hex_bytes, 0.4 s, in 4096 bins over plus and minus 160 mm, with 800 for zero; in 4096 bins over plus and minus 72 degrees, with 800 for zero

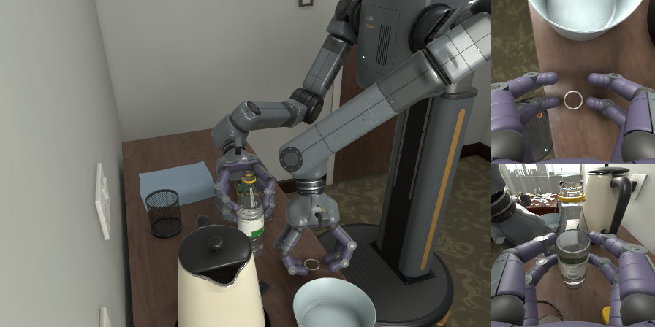R -8 524 723, 19 30 -94, -98 0 -20, 51, tips 22 -35 175, 22 35 176, -22 36 176, -22 -37 176. L 133 633 638, 5 93 -37, -99 0 -13, 45, tips 22 31 156, 22 -32 156, -22 -32 155, -22 32 155. Camera 640, -2 49 87, 100 3 0

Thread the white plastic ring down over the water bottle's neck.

800800800800800800C228008008008008008008008008008008008007F9807801800800800CC18008047F380082E7E880082B7EB8007D37EC
